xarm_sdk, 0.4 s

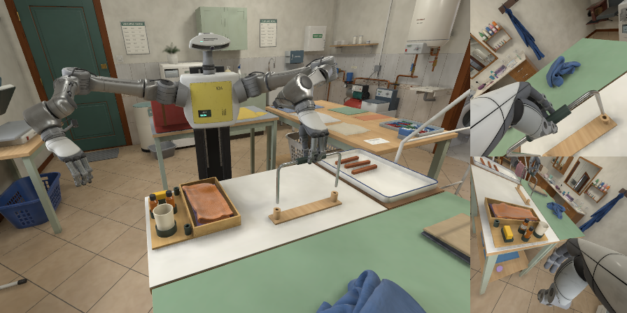R 602 -503 967, 0 0 -100, 70 71 0, 42, tips 14 22 134, 25 80 136, 7 80 136, -11 80 132. L 736 255 1018, 0 -1 -100, -98 -18 0, 16, tips 16 -39 136, 27 -71 137, 7 -71 137, -11 -40 112. Base. Camera 1399 -105 1344, -90 15 -41, 18 98 -3
right.set_servo_cartesian([601.7, -503.3, 966.7, -180.0, 0.1, 135.5])
right.set_gripper_position(345)
right.move_thumb(13.8, 21.6, 134.3)
right.move_index(24.7, 80.1, 135.7)
right.move_middle(7.0, 79.8, 135.5)
right.move_ring(-11.2, 80.2, 131.5)
left.set_servo_cartesian([736.5, 254.5, 1017.9, 179.8, -0.4, -79.7])
left.set_gripper_position(130)
left.move_thumb(16.5, -38.8, 135.8)
left.move_index(26.8, -71.0, 137.2)
left.move_middle(6.7, -70.8, 137.0)
left.move_ring(-11.4, -39.6, 111.9)
base.move(0.0, 0.0, 0.0)

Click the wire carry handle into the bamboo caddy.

right.set_servo_cartesian([601.1, -503.6, 966.9, -180.0, 0.1, 135.5])
right.set_gripper_position(346)
right.move_thumb(14.1, 21.7, 134.3)
right.move_index(24.7, 79.6, 135.7)
right.move_middle(6.9, 79.3, 135.5)
right.move_ring(-11.1, 80.3, 131.5)
left.set_servo_cartesian([723.6, 192.7, 1038.1, 179.6, -0.3, -92.8])
left.set_gripper_position(9)
left.move_thumb(22.7, -69.8, 123.5)
left.move_index(24.5, -57.2, 133.4)
left.move_middle(6.0, -57.4, 131.9)
left.move_ring(-11.4, -39.5, 111.8)
